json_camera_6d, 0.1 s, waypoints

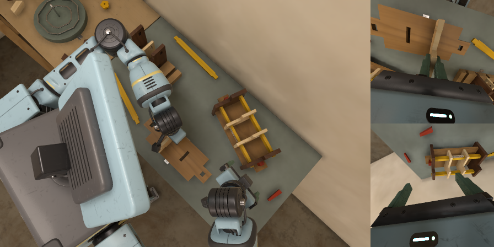R 180 174 817, 40 -7 91, -60 -77 20, 110. L -53 40 999, 0 23 97, -72 -68 16, 12. Base. Camera 1137, 0 -23 -97
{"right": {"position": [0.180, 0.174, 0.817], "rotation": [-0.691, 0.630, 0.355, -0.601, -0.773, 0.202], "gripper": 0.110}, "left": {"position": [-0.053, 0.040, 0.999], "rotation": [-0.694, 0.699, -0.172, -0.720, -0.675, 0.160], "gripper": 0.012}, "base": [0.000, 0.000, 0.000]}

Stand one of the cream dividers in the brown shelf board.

{"right": {"position": [0.180, 0.174, 0.817], "rotation": [-0.701, 0.622, 0.349, -0.596, -0.779, 0.195], "gripper": 0.110}, "left": {"position": [-0.052, 0.043, 1.010], "rotation": [-0.698, 0.696, -0.171, -0.716, -0.678, 0.166], "gripper": 0.000}, "base": [0.001, -0.001, -0.001]}
